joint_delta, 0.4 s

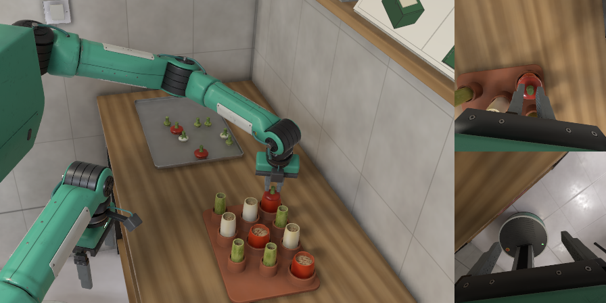R joints 71 45 -80 134 -102 97 -93, 397 -151 1039, 0 0 -100, 0 -100 0, 110. L joints 70 30 -75 67 -119 98 132, 715 293 956, -5 25 -97, 99 15 -1, 22. Torso joints 741. Base. Camera 767 -844 1854, -13 81 -57, 98 19 5

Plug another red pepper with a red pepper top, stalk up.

L490616505661510526493500 B500500500
